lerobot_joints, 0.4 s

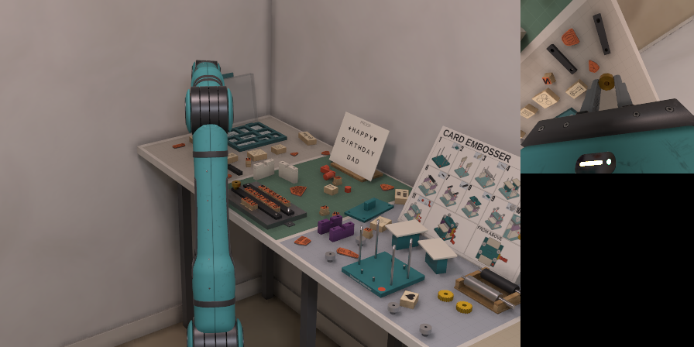R joints -39 14 89 4 77 -11, 627 470 903, -4 5 -100, -75 66 7, 25. Camera -1311 -1061 1904, 75 51 -41, 56 -83 0
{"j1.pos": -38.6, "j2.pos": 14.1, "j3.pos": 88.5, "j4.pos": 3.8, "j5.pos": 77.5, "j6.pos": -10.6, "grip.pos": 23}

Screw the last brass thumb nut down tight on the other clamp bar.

{"j1.pos": -32.1, "j2.pos": 3.8, "j3.pos": 101.4, "j4.pos": 1.0, "j5.pos": 76.9, "j6.pos": -64.7, "grip.pos": 0}
